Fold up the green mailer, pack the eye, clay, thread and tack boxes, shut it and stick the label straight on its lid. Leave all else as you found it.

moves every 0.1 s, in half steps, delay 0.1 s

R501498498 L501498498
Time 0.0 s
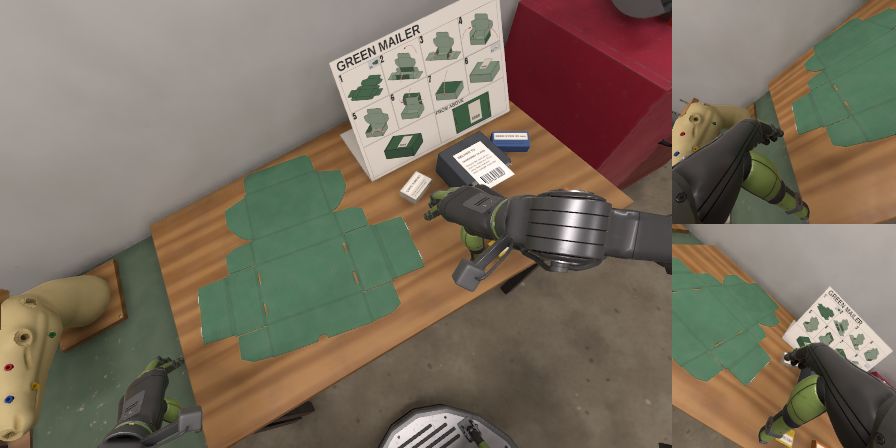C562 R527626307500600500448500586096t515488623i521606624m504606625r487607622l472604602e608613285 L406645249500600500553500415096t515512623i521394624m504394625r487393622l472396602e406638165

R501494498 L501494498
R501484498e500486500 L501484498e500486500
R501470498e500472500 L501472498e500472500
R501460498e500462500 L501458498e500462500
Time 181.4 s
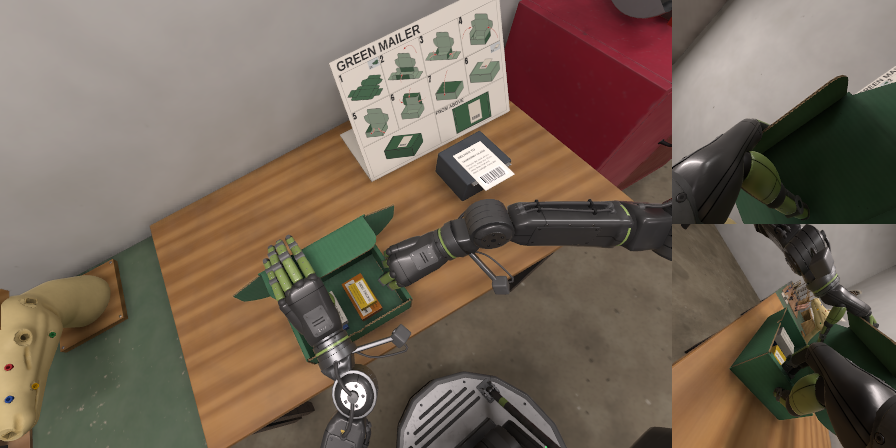C562 R502663304460589521418476447003t515539623i525557625m510557625r490543556l478542551e613628303 L460630300458545578522589460096t515513623i521395624m504394625r487393622l472397603e461646181

R501490496t500498500i500501500m501501500 L450464456482506491500t500489502i499509501m500509500r500508500l500504502e431436461
R501470496t500497500i500503500m501503500 L441470452488512493500m500512500r500512500l500505503
R501452496499502502500t500494500i500506500m501507499r500499501l500500501 L441478452492516497500t500491501m500510500r500511500l500505503
R503440500496508505500t500480500i500519500m499519499r500498503l500498504 L446484452496520499500t500495500i500504500r500504500l500503501
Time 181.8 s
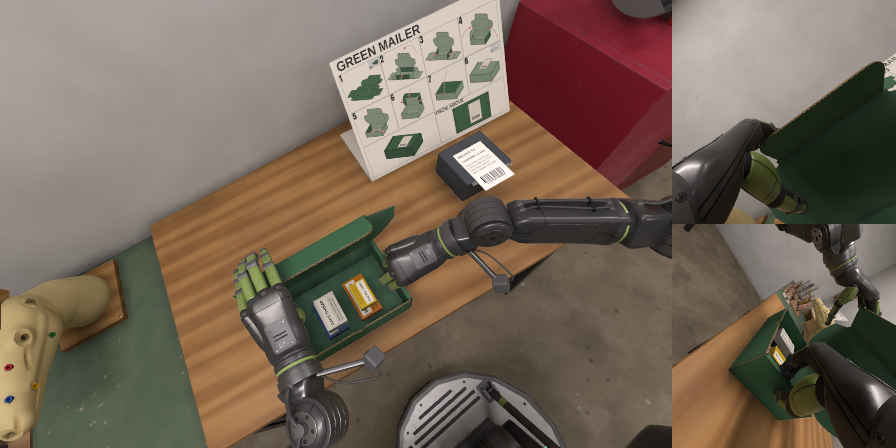C562 R502661304462590521418477447009t515536624i525559625m510560626r490543556l478542551e613627304 L450623290465560572526580446087t515505624i521403625m504402625r487401622l473402606e447632172

R511442506491516511500t500469500i500524500m499527499r500497504l500499503 L450492456497520498500t500493501i500504501m500501500r500502500l500502501
R520444516484528520500t500471500i499527500m498525500r500499506l500499504 L454494461497518498500t500499500i500501500m500501500r500500499
R528448522476540527500t500482500i499517500m498516500l500500503 L462496468498518499500r500501500
R535448527470548532500m498507500r500500502l501498505 L468496470497516500500i500500499
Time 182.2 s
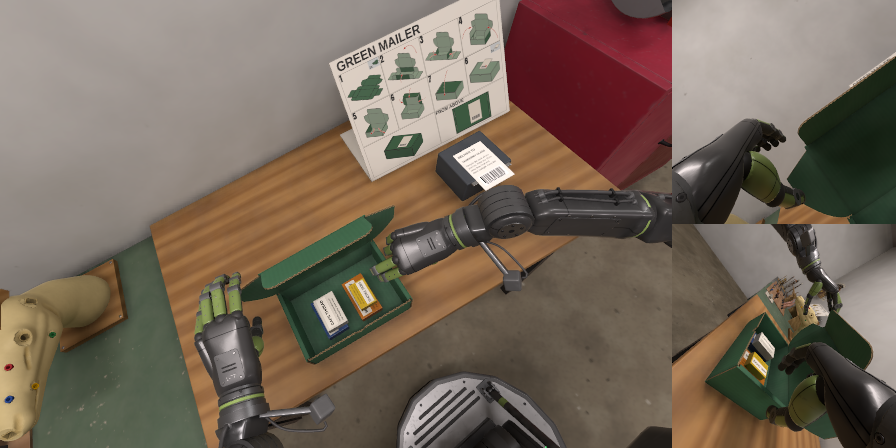C562 R504649305457588520415467460063t515507624i525585626m509586625r490540561l478541554e618625304 L439621281477562575519578440076t515498625i521407626m504406625r487406622l473406607e440618156

R538448530467552535500r500500502 L471496472497514500500
R535450530470554535500r500500502 L469496478498512499500
R525456533474554533500r500500502 L470500489498510499500
R510462543481550528500r500500502 L471502508497506500500
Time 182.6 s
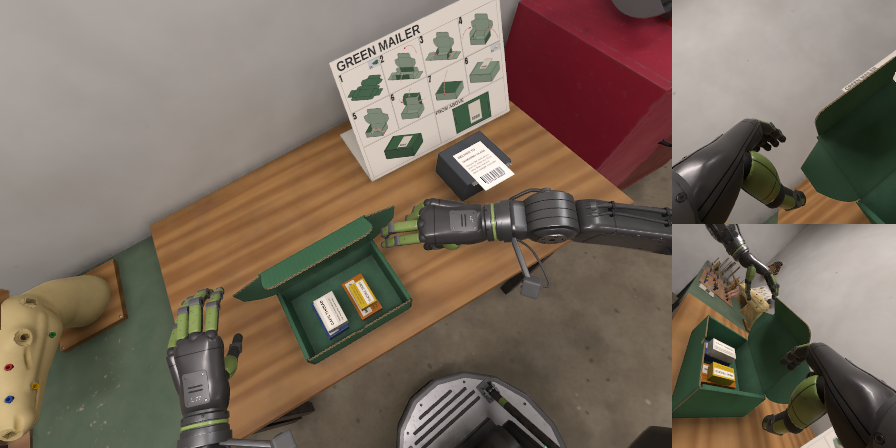C562 R510637312443580520419441502078t515500624i524593626m507593625r490541564l479539559e630631294 L432621275485564576512577437078t515500624i521407625m504407625r487406622l473405607e439609148

R495468555488548521500 L472506529
R478474564498544516500 L474510553498498499500
R467480568503542510500 L477514566498494499500
R463480567505540507500 L478512567497494500500
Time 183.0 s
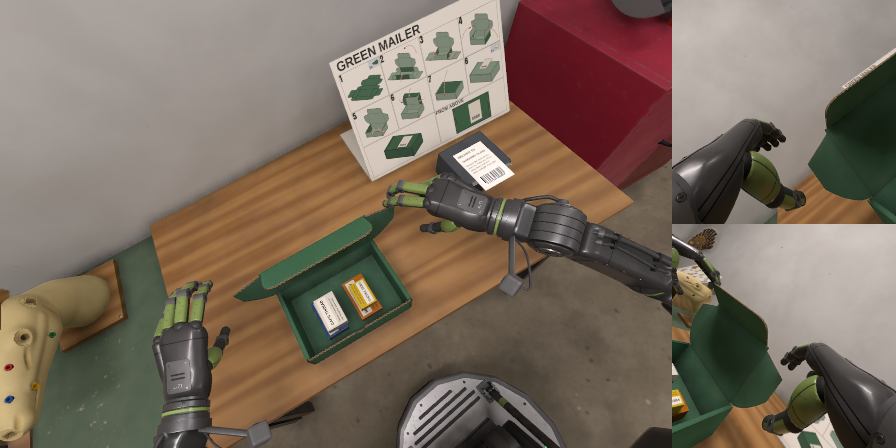C562 R510630323439571534437430534078t515500624i524593626m507593625r490540566l479539559e619647280 L426622281488565575511576436078t515500624i521407625m504407625r487407622l473405607e436608154

R465480561505536507500 L482512562497494500500
R471484546505528507500 L486508547
R481488531505520504500 L494504531500496500500
R492492514 L499498514
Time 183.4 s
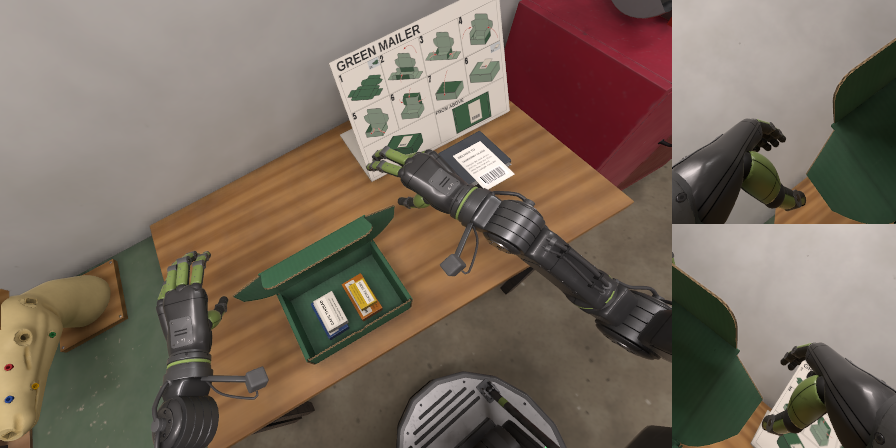C562 R503626337446567551452426546078t515500624i524593626m507593625r490540566l479539559e597654274 L421626294485566573514575435078t515500624i521407625m504407625r487407622l473405607e434611168

hold
hold
hold
hold
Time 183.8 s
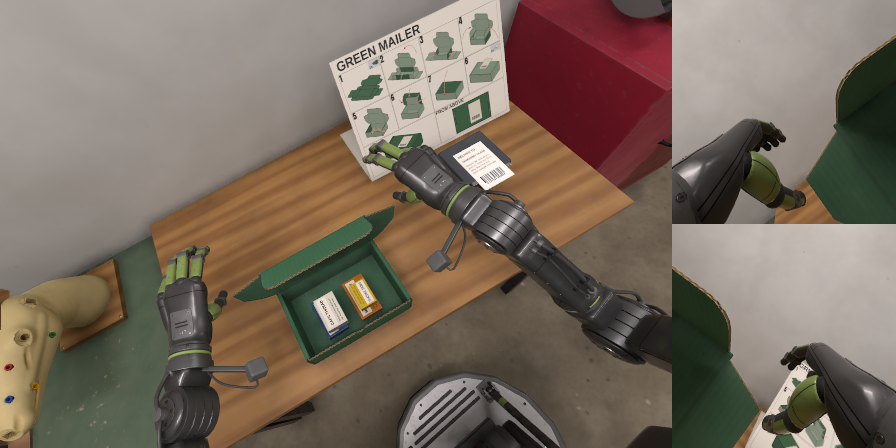C562 R501625339448566554454425548078t515500624i524593626m507593625r490540566l479539559e593654273 L420626296484566573515575436078t515500624i521407625m504407625r487407622l473405607e434612170

R499498492 L510498497
R495498483e499502494 L519498495502500501500
R495498473500498503500e503504490 L527498488502502501500
R499500466502496504500 L534498483502504501500
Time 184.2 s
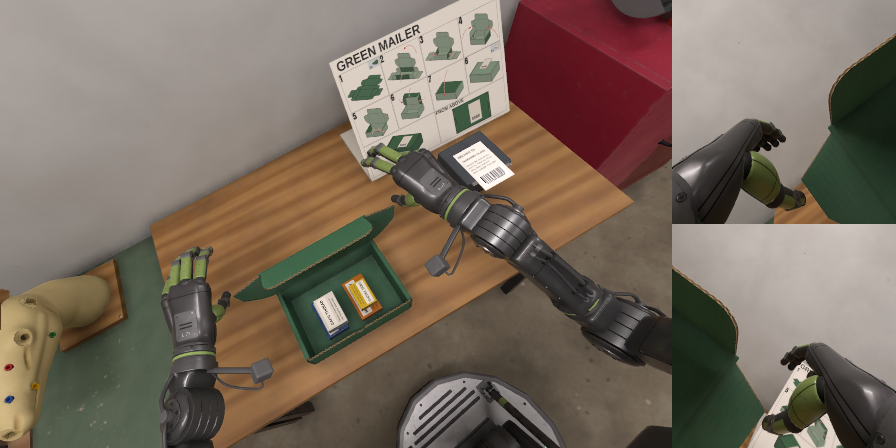C562 R500625337448566554454425547078t515500624i524593626m507593625r490540566l479539559e593654272 L423626296484566574514575436078t515500624i521407625m504407625r487407622l473405607e435613169

R502500461503494502500 L536500477503506502500e506506477
R505500461503492502500 L534502473504508501500
R506502459502492501500 L533502475503508500500
R505504461500492503500t503501501 L531502476503508500500
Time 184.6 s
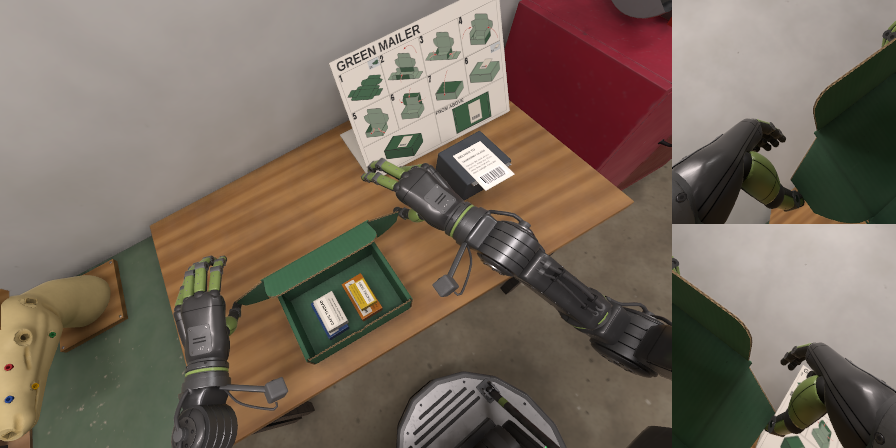C562 R501626329444564553453423543079t511499624i524593626m507593625r490540566l479539559e596656268 L429626291487564576510577437078t512500624i521407625m504407625r487407622l473405607e436614164

R503502467500492503500t506501501 L529502482501508498500
R503502474499494502500t508502501 L525502487501506498500t507499500
R500500484t510503501 L518498494501504498500t509498501
Rt511504501 Lt510497501
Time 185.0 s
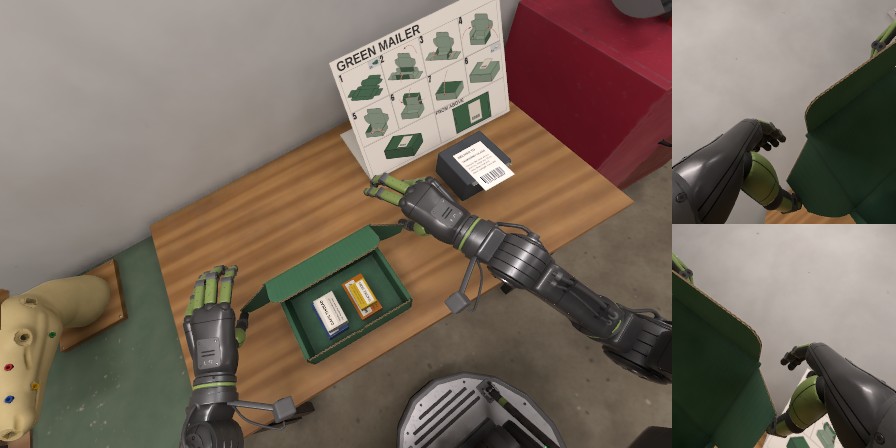C562 R501627323442564550451423541079t511499624i524593626m507593625r490540566l479539559e600657266 L434627287490563577507577437079t513501624i521407625m504407625r487407622l473405607e438615160

Rt508502501 Lt501499500
Lt498500500
Rt505501500 Lt497501500
L501498498
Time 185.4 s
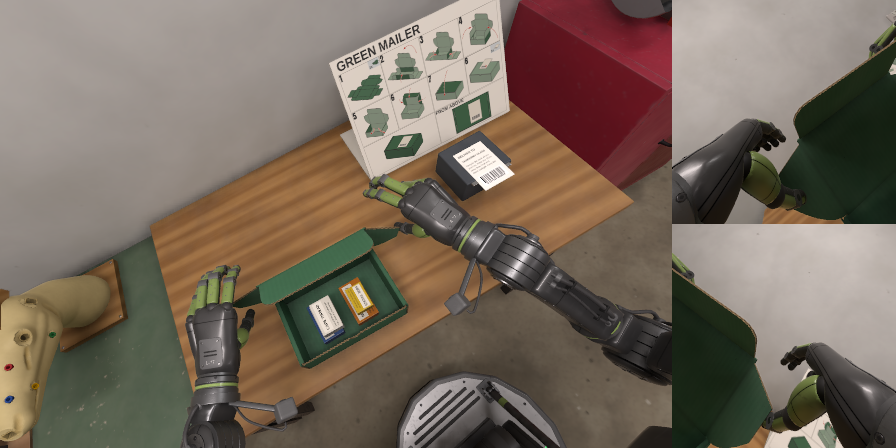C562 R501627323441564550451423541077t517501625i524593626m507593625r490540566l479539559e600657265 L435627287491563577508577437077t516499624i521407625m504407625r487407622l473405607e438615159

Rt503500500
L497498498
Rt502500500 L486498489
Rt501500500 L472498483
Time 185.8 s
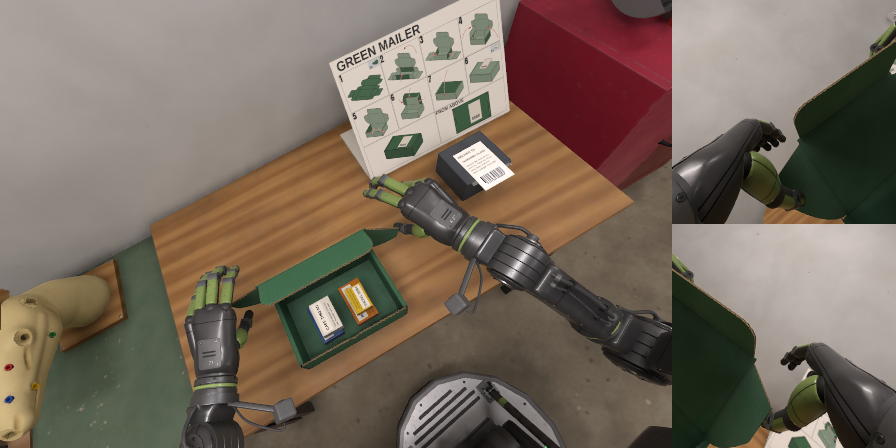C562 R501627323441564550451423541077t517501625i524593626m507593625r490540566l479539559e599657265 L434627287491563577508577437078t515500624i521407625m504407625r487407622l473405607e438615159

Rt501499500 L464498482502502501500
Rt501499500 L459498491504506501500
Rt501499500 L463500509510512500500
Rt501499500 L471498528516518500500
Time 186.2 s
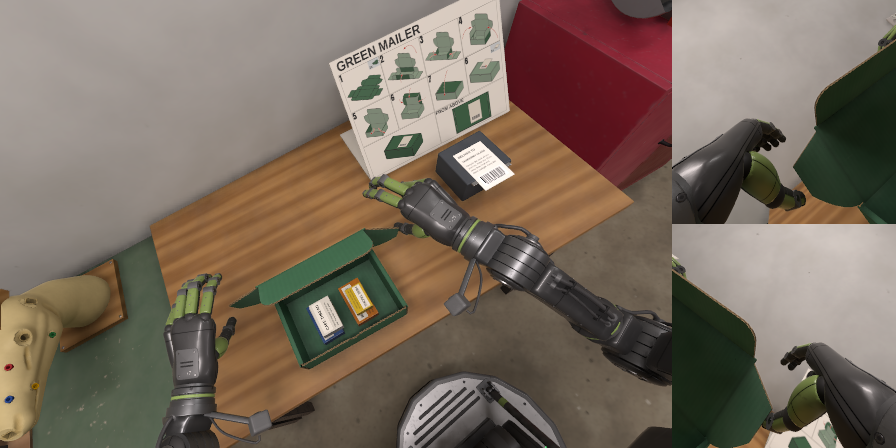C562 R501627323441564550451423541077t516501625i524593626m507593625r490540566l479539559e599657265 L425627284493561579505579439078t515500624i521407625m504407625r487407622l473405607e438614157

L481500541517522501500
Rt501499500 L495500542514522501500
Rt501499499 L512500530510520500500
L524500511507516501500
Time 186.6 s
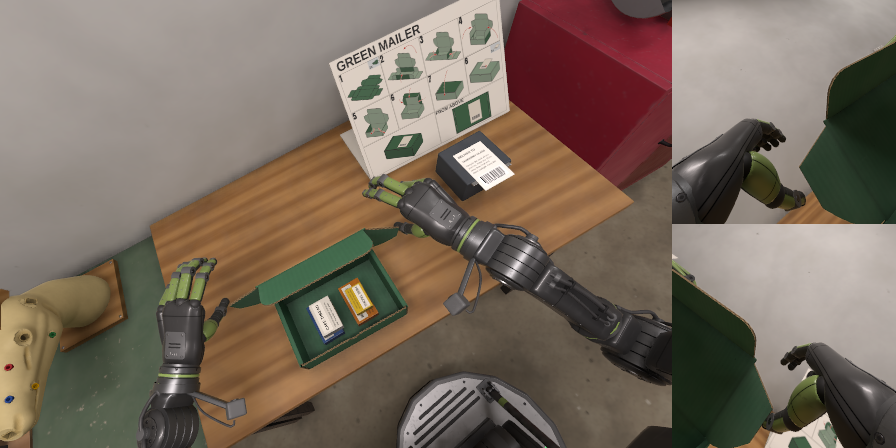C562 R501627323441564550451423541077t516501625i524593626m507593625r490540566l479539559e599657265 L422628293507552585496585448078t515500624i521407625m504407625r487407622l473405607e439620167

Rt501498499 L531500493504512501500
Rt500498500 L532502482
L528504477500500500500
L524502478500498500500
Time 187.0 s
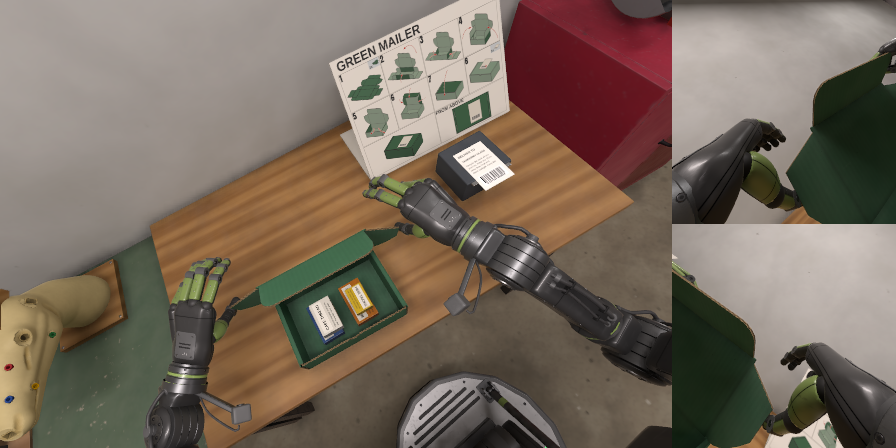C562 R501627323441564550452423541078t515500624i524593626m507593625r490540566l479539559e599657265 L428628291512550586492587451078t514500624i521407625m504407625r487407622l473405607e440622168

L521502483500496500500
L517500488t503500500
Lt505500500
Rt502500501
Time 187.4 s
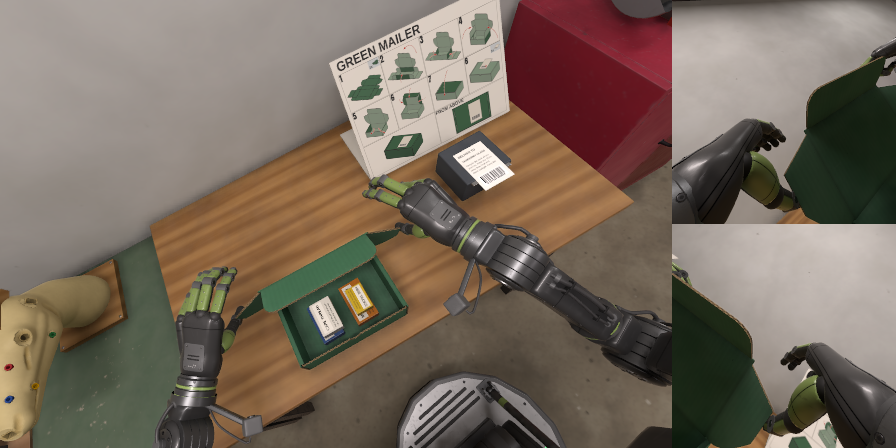C562 R501627323441564550451423541079t514499624i524593626m507593625r490540566l479539559e599657265 L431629288511550586493587450078t512500624i521407625m504407625r487407622l473405607e441623163

Lt506499500
Rt503501501 Lt506499501
Lt507499501
R502498501502498501500t503501500 L506498499500498497500
R498502503503494505500t503501500 L504498498498496499500t507498501
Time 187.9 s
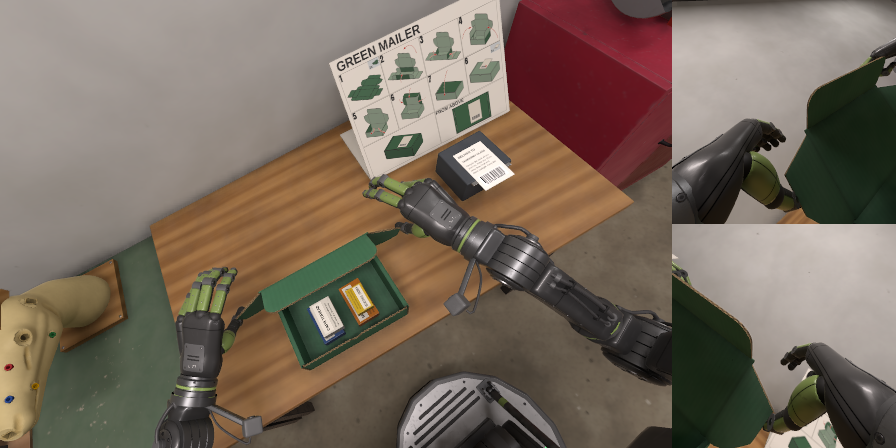C562 R501627323441564550451423541079t514499625i524593626m507593625r490540566l479539559e600657265 L431629288511550586493586450079t513501624i521407625m504407625r487407622l473405607e441623163

R496504502505492509500 L502498497497492500500
R495506496507490511500t504501500 L504496495496488499500
R496506489507490508500 L510496490493486499500
R496506476502494504500 L520496488491488498500
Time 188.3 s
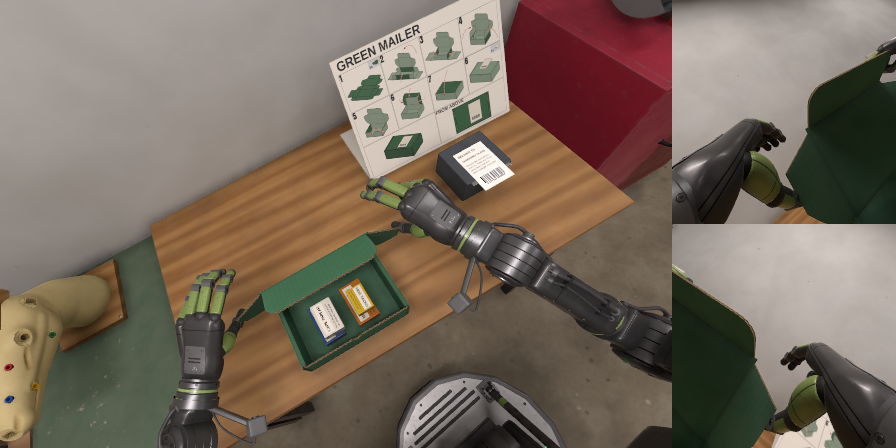C562 R499628323435558549453419534078t514500625i524593626m507593625r490540566l479539559e603656266 L431629287505553585496585447078t515500625i521407625m504407625r487407622l473405607e441623161

R496504466t504501500 L528496487491490498500t506498500
R494502462498500499500 L537494488493494499500
R493500467497500498500t505501500 L536496490493496499500
R493498474497502498500 L531496493t505497500
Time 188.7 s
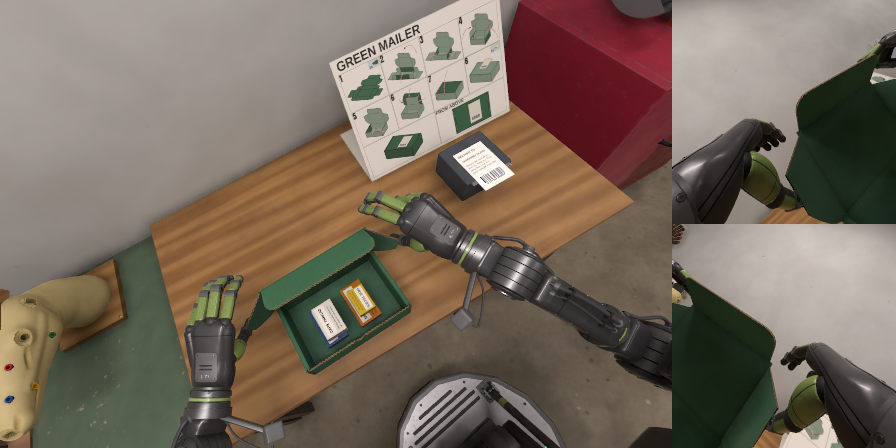C562 R498628316434558547452419533077t515501624i524593626m507593625r490540566l479539559e604657263 L436629283500558581499581442079t516501624i521407625m504407625r487407622l473405607e441620156

R495498483497502498500 L522496497496498499500
Rt503500500
R502496497t503499500 L506494499t502498501
hold
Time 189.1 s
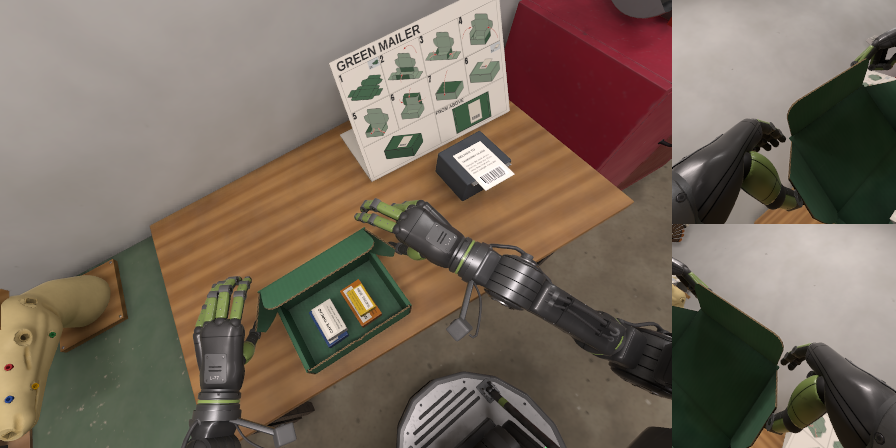C562 R497629313435560547451420535077t516501624i524593626m507593625r490540566l479539559e601658260 L439629283499560580500580440078t518499624i521407625m504407625r487407622l473405607e441618155

Rt502499500 Lt501498501
hold
R502498497 L507496498t500498500
R499496492498498499500 L515494494498496499500
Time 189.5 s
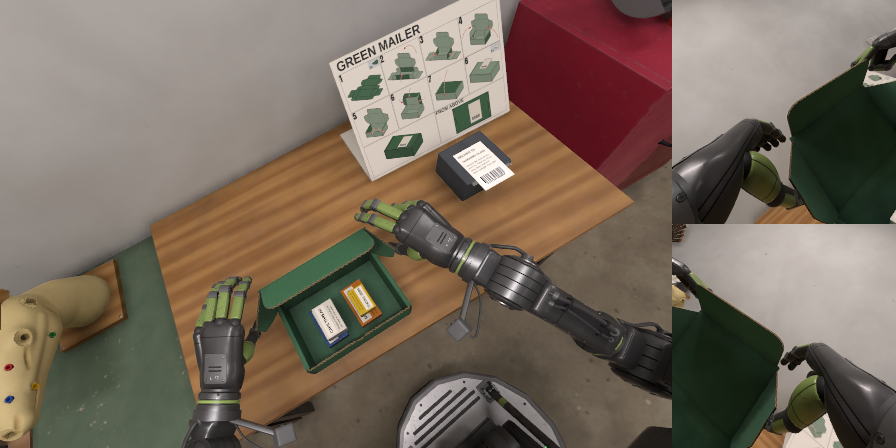C562 R497629313435560547451420535078t516501624i524593626m507593625r490540566l479539559e601658260 L439629283499560580500580440077t517499625i521407625m504407625r487407622l473405607e441618155

R495494486497494498500t501499500 L526494493496496499500
R489492481497492495500 L535492494494496501500t501499500
R484496478498492496500 L538494497494498501500
R484502475498492499500 L540500498498502499500
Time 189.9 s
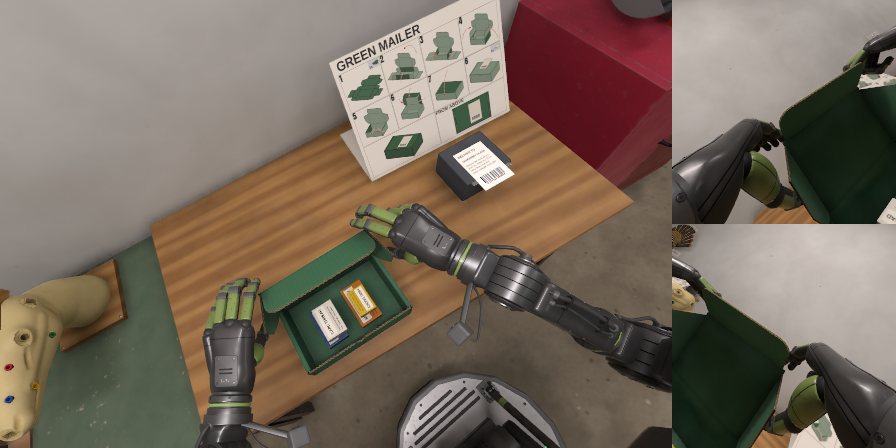C562 R495628310435563543447422534079t514499624i524593626m507593625r490540566l479539559e600658263 L444628282498563578502578437077t514499624i521407625m504407625r487407622l473405607e440617154

R488510473499492502500t501507501i499496500m500495501 L535508494503506500500t502494500i500506500m500505500r500504500l500504502
R499516472502494507500t501507500m500495500 L530516488507504501500t501494500
R509518472504498508500i500496500m500495500 L524516483508502499500m500505500r500504500l500504501
R513514477504500508500t502501500i500501500m500500499 L519514479508502499500t502494501i500504501m500501500r500506500l500506501
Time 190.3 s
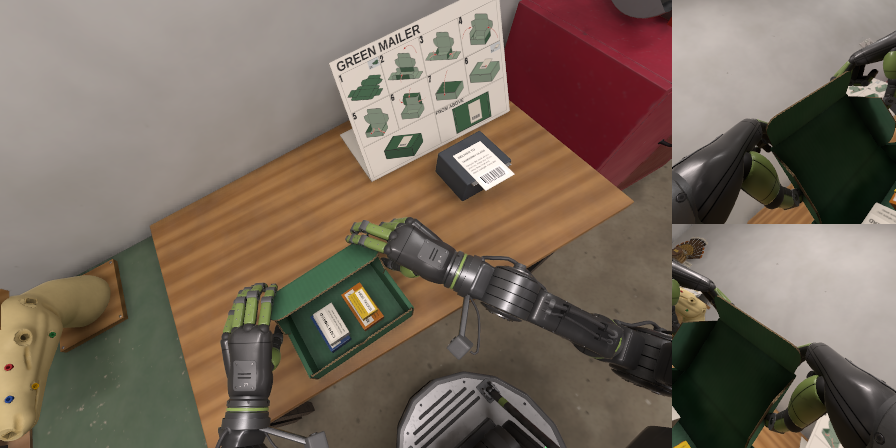C562 R493631304432561540447421530070t513504624i523590626m507589625r490540566l479539559e601658261 L450631280500560580500580440069t513496624i521412625m504411625r487410622l473409608e443621152

R512508484504500508500t502509501i500495500m500495500r500500499 L511510483507500501500t503481500i500510501m500503500
R508504493t503523499i499488500m500489499r500500497l500501498 L506506492t504470497i500516499m500506499
Rt504535495i499482499m499483497l501500497 Lt504475497i500515499
Rt503525496i499488499m499489498r500500497l501501497 Li500515498m500509499r500507500l500506500
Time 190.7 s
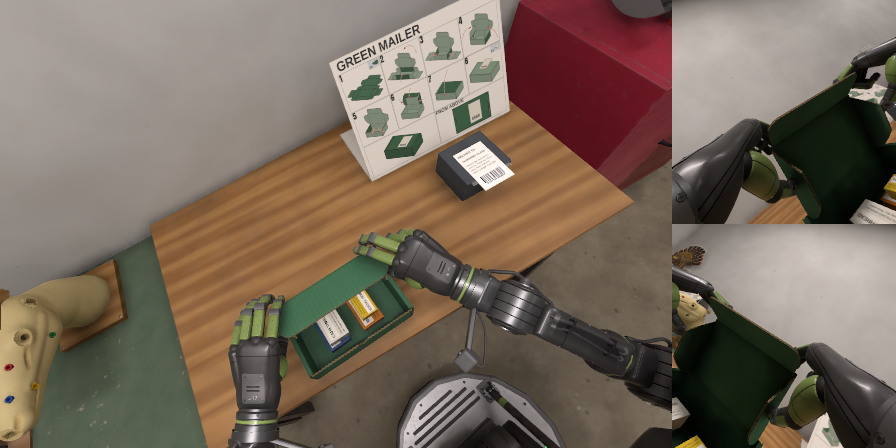C562 R494632301429557541450418528050t513517624i523583626m506580625r490541564l479539558e605659254 L452633277500557582500582443044t513477624i521419625m504416625r488415622l473414609e449627149

Ri500487498m500490499r500500497l501501497 Lt502496499i500511499m500509500r500513500l500512500
Rt502502500i500490499m500494501r500500497 Lt501500500i500508500r500512500l500511500
Rt501498501i500493500m500497501r500500497l500500498 Lt500503500i500506500r500508500l500507500
Rt500495501i500496500m500501501r500500497l500500498 Lt500504501i500502501m500500501
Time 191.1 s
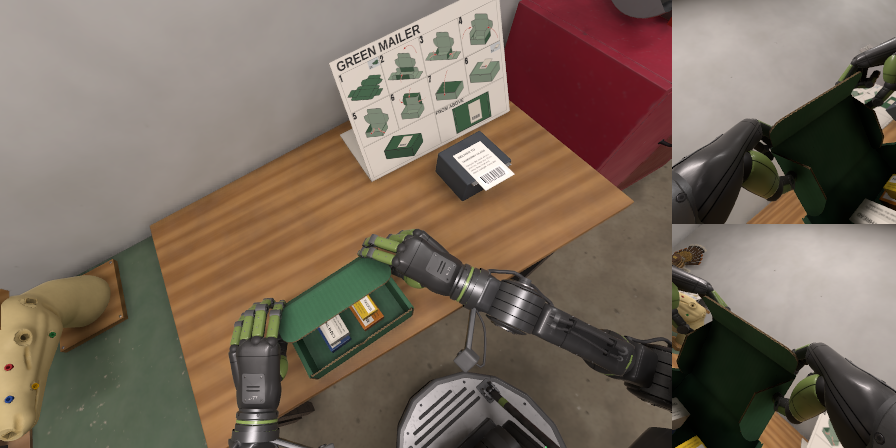C562 R494632301429557541450418529026t515530623i523574625m506568623r490540561l479540555e604659254 L452633277500557582500582443033t515474623i521426625m504425624r488428622l473426609e449627149

Rt500495501i500498500m500502501r499501498 Lt500504501i500501500m500499501
Lt501503501
Rr500501501l500500501 Lt501503501i500501500m500499500
Rr500500502l500500502
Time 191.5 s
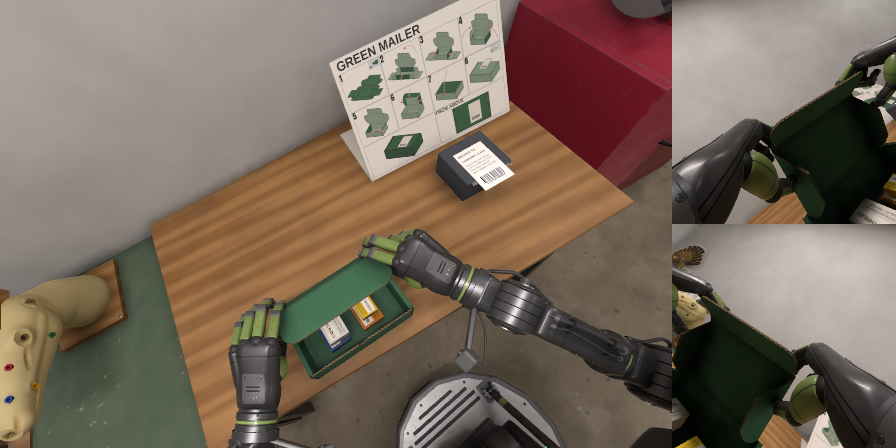C562 R494632301429557541450418528032t513525624i523573625m506569625r490541558l479540553e604659254 L452633277500557582500582443038t513478624i521426625m504425625r488430622l473428609e449627149

Rt502499500i500499500m500501500r500500502 Lt501502500m500499500
Rt502498500r500500502l500500502 Lt502502500
Rr500500502 Li500501500
Rr500500502l501499502
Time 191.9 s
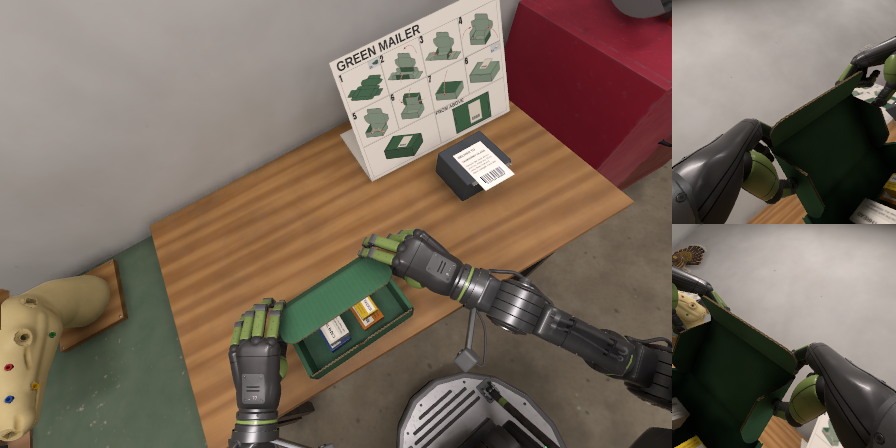C562 R494632302429557541450418528034t513523623i523573625m506570625r490541561l478540555e604659254 L452633277500557582500582443041t513481624i521426626m504424625r488430622l473428609e449627149

Rt502499501m500501501r500499502
Ri500499500m500501500r500500501l500500501 L503500500t502501500m500499500
R504504495500498503500t501500500i500499500m500500499r500500499l500501500 L505504494503500500500t502503500i500498500m500498500r500496500l500496500
R509510492t500500499i500501500m500500499l500501499 L507510488503498500500t502506500i500493500m500494500r500490500l500490500
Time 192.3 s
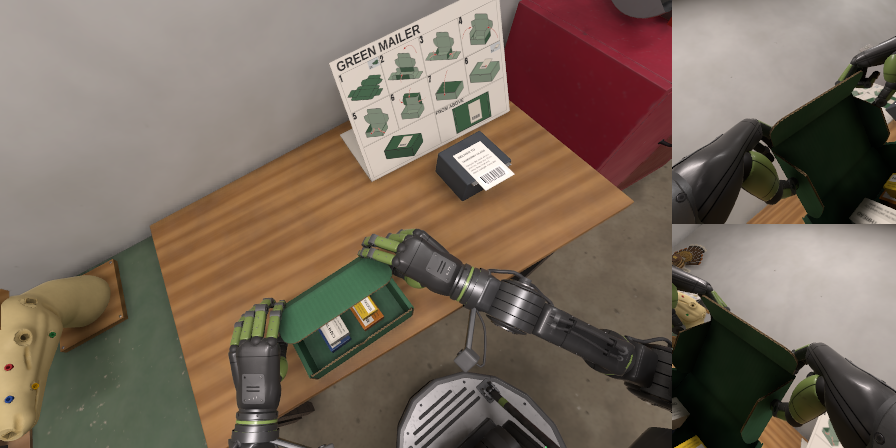C562 R494633301429557541450418528035t513522624i523573625m506571625r490541563l479540557e605659254 L452633277500557582500582443042t513482624i521425626m504423625r488430622l473428609e449627149

R513518487502498504500t500497499i500504500m500503500 L510516480506496499500t502508500i500491500m500493500r500488500l500487500
R515522484503496505500t500495500i500505500m500506501l500500499 L513520474507496501500t502507500i500493500r500490499
R516528482503496505500t502487501i500511500m500512501r500500502l500499501 L515524471507496501500t502505500i500496499l500495499
R516528482502498507500t503490501i500507500m500507501l500499502 L515526474506496499500t502500500i500502499m500502500r500501500l500502500
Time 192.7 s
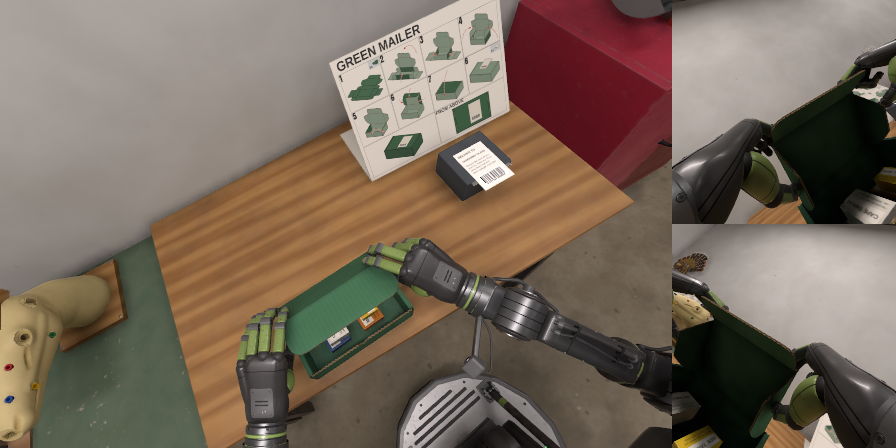C562 R497637298426554540452416526044t512518623i523579625m506575625r490541562l478540556e609659251 L454637272498554584501584446059t514490624i521415626m504416625r487417622l472414609e457633145

R516528482502498507500t504492501i500503500l501499502 L513528477506498499500t502492500i500502500m500502500r500505500l500505500
R515528484t504496501i500497500r500500502l500500502 L510530477504500501500t502482499i500507501m500504500
R513524487503500502500t504498501l500500502 L508526483504500501500t502474496i500512500m500505499r500502500
R507518491t503501500r500500502 L507518491t502481497
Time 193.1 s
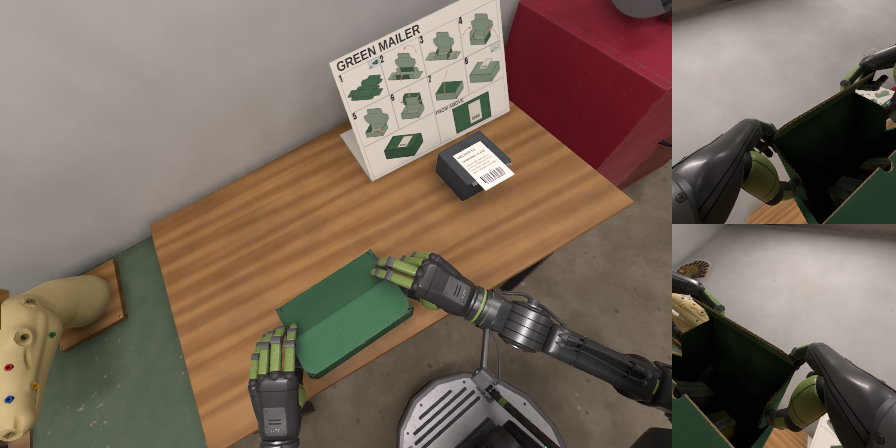C562 R500643295424551540455414524059t515507625i523583626m506581626r490541565l478539559e614658244 L456643267497551586501586449047t515480624i521415626m504419625r487421621l473419609e468640140

R504510495 L504510495t501491498i500510499m500505499r500504500l500504500
R501502498499500502500t502503500 Lt501500501m500504500r500507500l500506500
Rt501504500 Lt501503502i500506500l500506500
Rt501504500 L502500501t501505502i500504500m500501501
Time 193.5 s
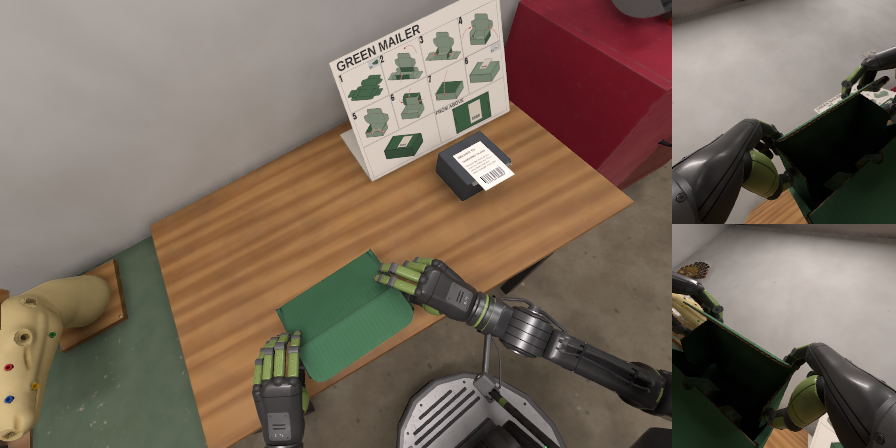C562 R501645293424550540456413523058t516508625i523582626m506581626r490541566l478539560e616658240 L457645266497550587502587450031t515469622i521421625m504425624r487426622l473424609e472641139

Rt501505500 Lt501505501
Lt501505501i500502500
R499498504t501504500 Lt501504501m500499500
Rt500504500 Lt501504501i500502500
